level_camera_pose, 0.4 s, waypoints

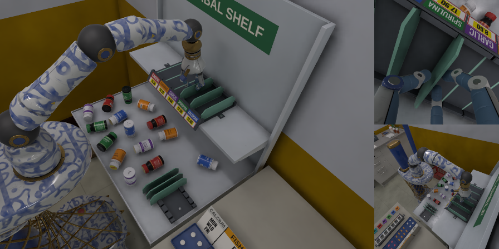R 68 706 827, 12 99 7, -58 1 81, 21, tips 0 -19 146, 15 9 146, -16 10 147. Base. Camera 1728, 4 76 65, 100 -5 0
R517676457512599507442501581021t500500500i500500500m500500500 B500500500

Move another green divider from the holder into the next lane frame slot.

R513669451512599507442501581021m501500500
